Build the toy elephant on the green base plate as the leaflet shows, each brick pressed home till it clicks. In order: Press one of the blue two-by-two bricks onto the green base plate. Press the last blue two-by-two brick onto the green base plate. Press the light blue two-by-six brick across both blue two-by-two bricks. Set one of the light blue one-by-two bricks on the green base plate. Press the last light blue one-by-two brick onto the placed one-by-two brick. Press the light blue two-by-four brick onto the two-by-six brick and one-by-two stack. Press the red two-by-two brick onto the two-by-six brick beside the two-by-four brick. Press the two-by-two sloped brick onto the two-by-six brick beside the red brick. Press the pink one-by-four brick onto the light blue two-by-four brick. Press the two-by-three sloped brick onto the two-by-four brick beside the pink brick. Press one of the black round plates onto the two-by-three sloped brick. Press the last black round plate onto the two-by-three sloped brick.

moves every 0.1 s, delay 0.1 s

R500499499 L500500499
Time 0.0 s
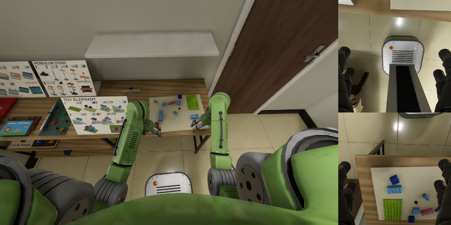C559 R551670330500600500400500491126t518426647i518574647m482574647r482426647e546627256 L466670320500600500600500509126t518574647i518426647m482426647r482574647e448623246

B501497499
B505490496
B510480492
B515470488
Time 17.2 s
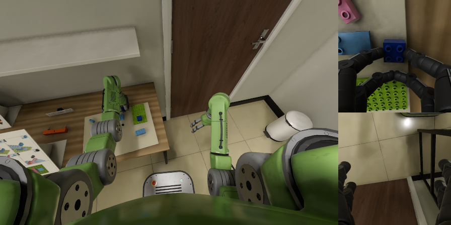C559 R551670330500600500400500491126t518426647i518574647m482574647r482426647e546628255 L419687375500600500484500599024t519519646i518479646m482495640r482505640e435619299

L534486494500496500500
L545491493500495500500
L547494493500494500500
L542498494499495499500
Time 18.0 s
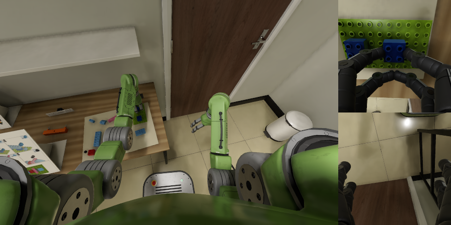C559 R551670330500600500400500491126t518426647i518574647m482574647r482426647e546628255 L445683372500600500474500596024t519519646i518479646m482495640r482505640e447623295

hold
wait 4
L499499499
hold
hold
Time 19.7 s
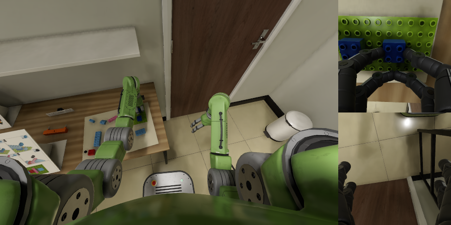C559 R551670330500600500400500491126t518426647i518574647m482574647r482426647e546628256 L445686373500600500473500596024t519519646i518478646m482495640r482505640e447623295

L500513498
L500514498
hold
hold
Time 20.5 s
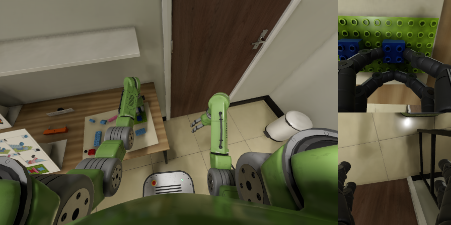C559 R551670330500600500400500491126t518426647i518574647m482574647r482426647e546628256 L445687373499600500473500596025t519519645i518478646m482495640r482505640e447623296

L500504498t500501500i500499500m500499500r500501500
L500503497t500502500m500499499r500501499
L500500497t500502500i500499500m500499499r500501499
L500499498t500505500i500495500m500492501r500508501
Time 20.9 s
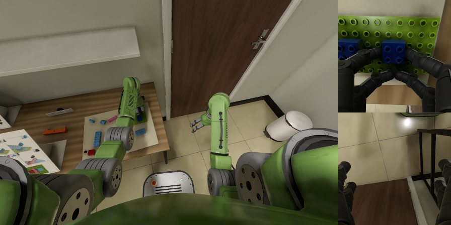C559 R551670330500600500400500491126t518426647i518574647m482574647r482426647e546628255 L446688372499600500473500596030t519522646i518476646m482492641r482507641e447623295

L499497499t500511500i500489500m500482504r500518504
L499490499t500510501i500491501m500481505r500519505
L497484497t500504501i500496501m500486504r500514504
L488483488501495500500i500501500m500492502r500508502
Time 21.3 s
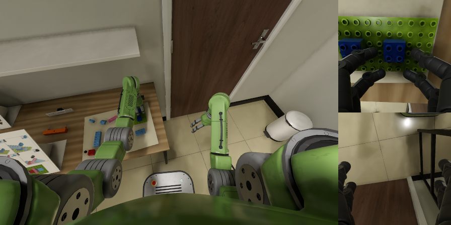C559 R551670330500600500400500491126t518426647i518574647m482574647r482426647e546628255 L445684372500600500473500596050t519532646i518466647m482474646r482526646e447623294

L476486478500489500500m500496501
L464490468500479499500i500502500r500503501
L455493461500471499500m500498500
L450497457499465500500r500501500
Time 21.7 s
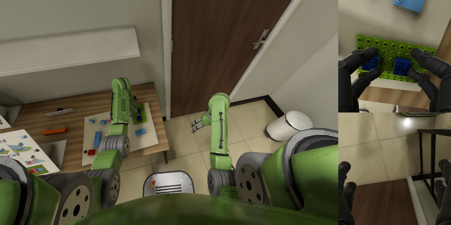C559 R551670330500600500400500491126t518426647i518574647m482574647r482426647e546628255 L431679360501600501447499585046t519531647i518468647m482470646r482531647e442628283

L449499456499461500500m500499500
L449499456499459500500
L449499456499458500500
L448500456499458500500
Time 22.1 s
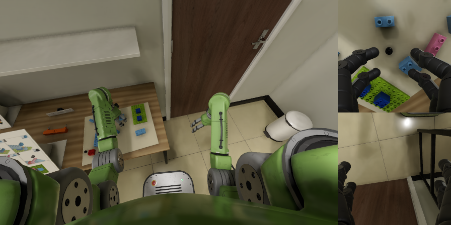C559 R551670330500600500400500491126t518426647i518574647m482574647r482426647e546628256 L413679344501600501413500549046t519531647i518469647m482469646r482531646e438631273

L449500456499460500500
L452499458499465501500
L456499462499471501500
L466499470499479500500
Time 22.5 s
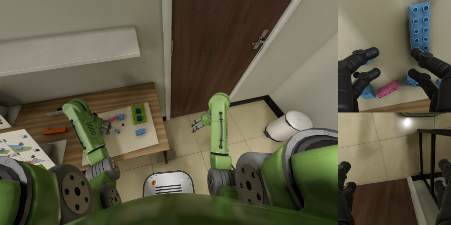C559 R551670330500600500400500491126t518426647i518574647m482574647r482426647e546628256 L392679326500600501400500497046t519531647i518469647m482469646r482531646e434634264

L477499479499487500500
L488500489499494501500
L496500495
hold
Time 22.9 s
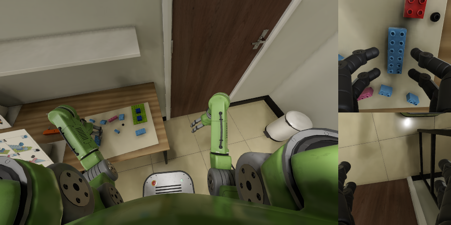C559 R551670330500600500400500491126t518426647i518574647m482574647r482426647e546628256 L384679319500600501402500480046t519531647i518469647m482469646r482531646e432634261

hold
L499507500500502500500
L499515500500503500500
L499517500500503500500
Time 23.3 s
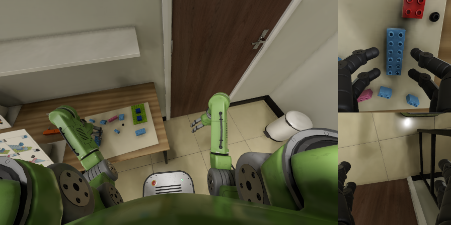C559 R551670330500600500400500491126t518426647i518574647m482574647r482426647e546628256 L383681319500600500402500482046t519531647i518469647m482469646r482531646e432635261

L500515500t500497500i500503500m500502500r500497500
L501513499t500491500i500508500m500508500r500492500
L501511499t500488500i500512500m500512500r500488500
L500507499t500488500i500512500m500512500r500488500
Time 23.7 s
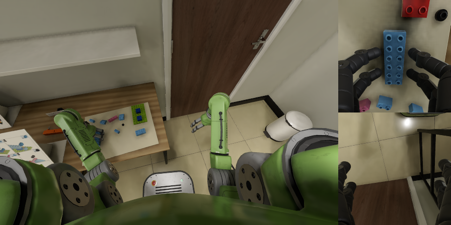C559 R551670330500600500400500491126t518426647i518574647m482574647r482426647e546628256 L383687319500600500401500484035t519525647i518474647m482474646r482526647e433636261

Lt500495500i500510500m500510500r500493500
L501502499t500494497i500510496m500510497r500492497
L500503499t500481491i500528487m500528487r500474488
L500503499t500469484i500542476m500541476r500459476
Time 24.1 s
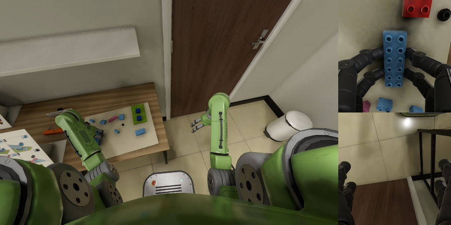C559 R551670330500600500400500491126t518426647i518574647m482574647r482426647e546628256 L383688319500600500401500484027t519521647i518478647m482478647r482521647e432637261

Lt499467482i500545472m500544472r500456472
Lm500544473r500457473
hold
Lt500468483i500544473r500457474
hold
L501500499
L504493502
L509485506
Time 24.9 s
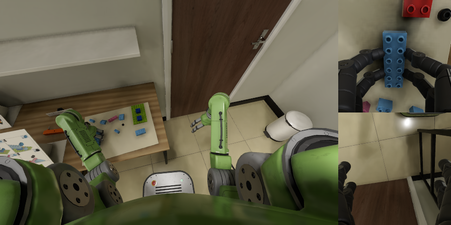C559 R551670330500600500400500491126t518426647i518574647m482574647r482426647e546628256 L383689319500600500401500484025t519519646i518479646m482479646r482520646e433637261

L521482515500499500500
L535486523500498500500
L544489530500498500500
L548491534500498500500
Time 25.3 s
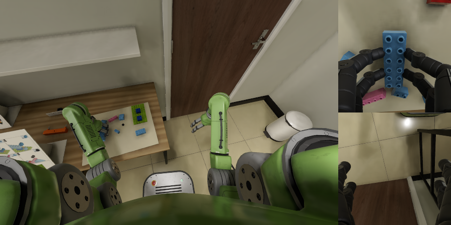C559 R551670330500600500400500491126t518426647i518574647m482574647r482426647e546628256 L396682329500600500402500482025t519519646i518479646m482479646r482520646e435636264

L549493536500497499500
L549494535500497499500
L549494534501497499500
L549494534501497500500
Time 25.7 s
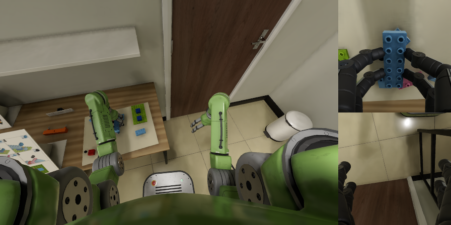C559 R551670330500600500400500491126t518426647i518574647m482574647r482426647e546628256 L415680342500600499402499478025t519519646i518479646m482479646r482520646e438635270

L549494535501497500500
L548495534500497499500
L542496530
L534498524501499499500
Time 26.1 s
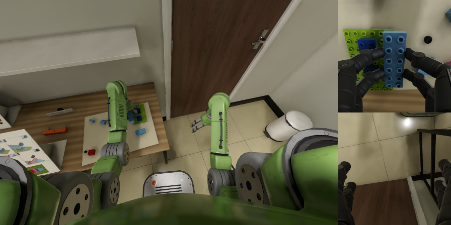C559 R551670330500600500400500491126t518426647i518574647m482574647r482426647e546628256 L435678357499600499403499474025t519519646i518479646m482479646r482520646e443632281

L522503515
L511506507
L503505502
hold
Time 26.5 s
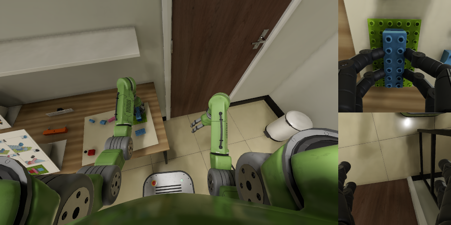C559 R551670330500600500400500491126t518426647i518574647m482574647r482426647e546628255 L443680363500600500404500473025t519519646i518479646m482479646r482520646e446630287

hold
hold
L500501500
L499503500
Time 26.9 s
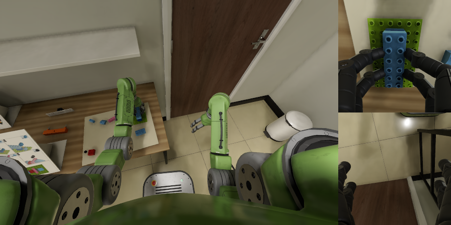C559 R551670330500600500400500491126t518426647i518574647m482574647r482426647e546628255 L443680363500600500404500473025t519519646i518479646m482479646r482520646e446630287

L499504499
L500503499
L500503499
L500504499
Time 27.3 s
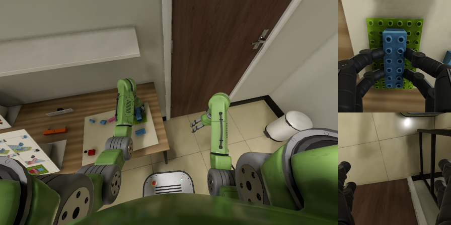C559 R551670330500600500400500491126t518426647i518574647m482574647r482426647e546628255 L443681363500600500404500473024t519519646i518479646m482479646r482520646e446630287

L500509499
L500515499
L500520499
L500522499
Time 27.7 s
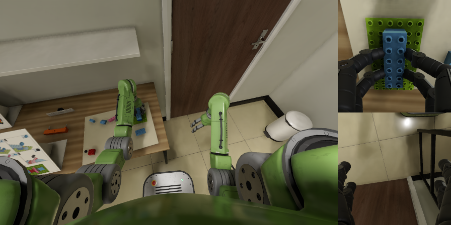C559 R551670331500600500400500491126t518426647i518574647m482574647r482426647e546628257 L443683365500600501404500473024t519520646i518479645m482480646r482520646e445631288

hold
L499521499
hold
hold
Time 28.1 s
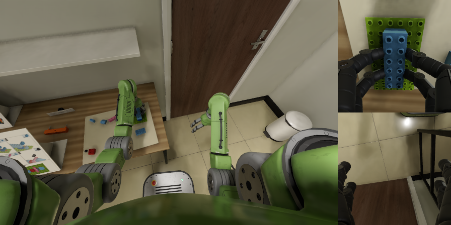C559 R550670331500600500400500491126t518426647i518574647m482574647r482426647e545628258 L443683366500600502404500473024t519520645i518479645m482480645r482520645e445631290

L499513498t500475489i500535483m500534483r500465483
L499506498t500491497i500513496m500513496r500487496
L500505499t500501500i500501500m500500501r500500501
L500504499t500501500i500499500m500499500r500501500
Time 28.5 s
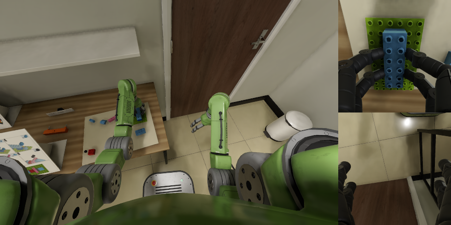C559 R551670330500600500400500491126t518426647i518574647m482574647r482426647e546628256 L443682364500600500404500473026t519521646i518478646m482479646r482521646e445630288

Lt500501500i500499500m500499500r500501500
L500501498t500501500i500499500m500499500
L500498498t500505500i500495500m500495500r500505500
L500497498t500509500i500492500m500491500r500509500
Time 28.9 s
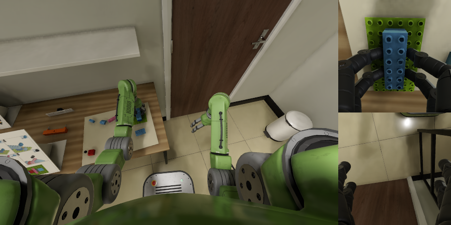C559 R551670330500600500400500491126t518426647i518574647m482574647r482426647e546628255 L443683363500600500404500473031t519523646i518476646m482477646r482523646e446631287

L500491499t500507500m500493500
L499486498r500504500
L494482494500502500500i500499500
L487482487500506500500t499500501i500500501
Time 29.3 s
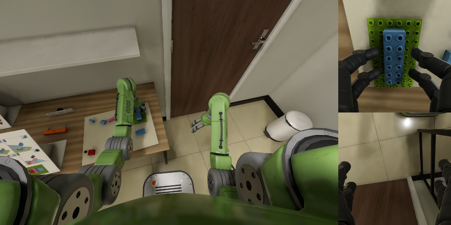C559 R551670330500600500400500491126t518426647i518574647m482574647r482426647e546628255 L442678362500600500403500474046t519531646i518469646m482469646r482531646e445630286

L476487476500515500500
L466493468500524500500
L461499463499532500500
L459502461499535500500
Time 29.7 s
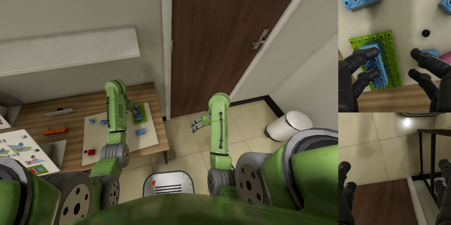C559 R551670330500600500400500491126t518426647i518574647m482574647r482426647e546628256 L429675350500600501400500506046t518531647i518469647m482469646r482531646e442632276

L462505464499532501500
L467506469500526501500
L475507476500518501500
L483506484499510500500
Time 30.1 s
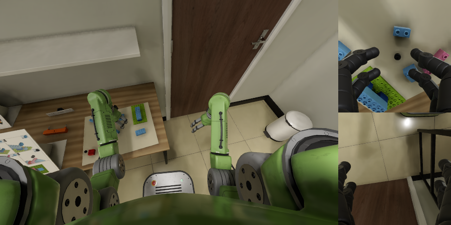C559 R551670330500600500400500491126t518426647i518574647m482574647r482426647e546628256 L415677337500600501410500544046t518531647i518469647m482469646r482531646e440633266

L492504491499505500500
hold
L500500499
hold
L500501499
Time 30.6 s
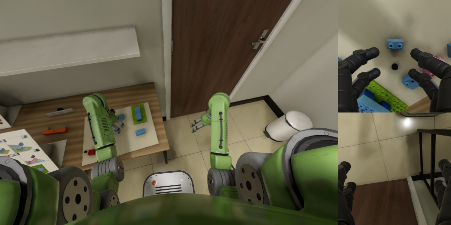C559 R551670330500600500400500491126t518426647i518574647m482574647r482426647e546628256 L413678335500600500412500548046t518531647i518469647m482469646r482531646e439633265

L500507500
L500514501
L501517500
L501515500t500497500i500503500m500502501r500498501
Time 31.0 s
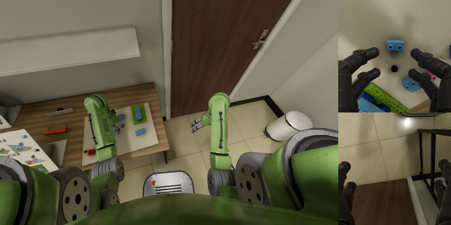C559 R551670330500600500400500491126t518426647i518574647m482574647r482426647e546628256 L413681336500600500412500548046t518531647i518469647m482469646r482531646e439634265

L500513499t500491500i500509500m500508501r500492501
L500511499t500487500i500512500m500512500r500488500
L500508499t500487500i500512500m500513500r500487500
Lt500496498i500505498m500506498r500494498
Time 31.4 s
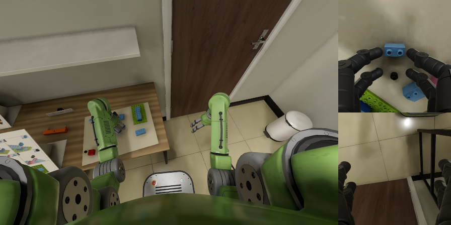C559 R551670330500600500400500491126t518426647i518574647m482574647r482426647e546628256 L413687336500600500412501547030t518522647i518476647m482476647r482525647e440636264

L501503498t500486493i500524490m500519491r500480491
Lt500474487i500540479m500533481r500467481
L500502499t500468483i500545473m500535477r500465477
Lm500525484r500475483
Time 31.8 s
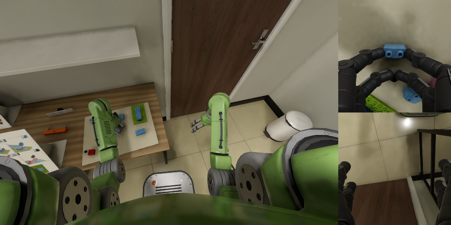C559 R551670330500600500400500491126t518426647i518574647m482574647r482426647e546628256 L413688336500600500412500547025t518519646i518479646m482495640r482505640e439636264

Lt501467482i500546472m500526483r500473483
Lt501467483m500526484
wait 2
L503492503500499500500
L506484510500497500500
L512481525500491500500
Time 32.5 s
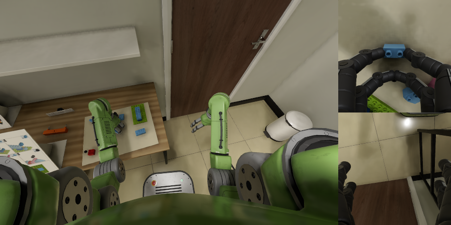C559 R551670330500600500400500491126t518426647i518574647m482574647r482426647e546628256 L414686337500600500412500547024t519519646i518479646m482495640r482505641e439635266

L519482539500484500500
L524482549500479500500
L526482553501475500500
L526481554501473500500
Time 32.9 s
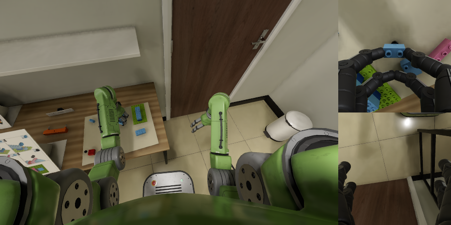C559 R551670330500600500400500491126t518426647i518574647m482574647r482426647e546628256 L421680352500600499404500528024t519519646i518479646m482495640r482505641e439631278

L527481554501473500500
L527485554501474500500
L525493551501477500500
L517511535501483500500
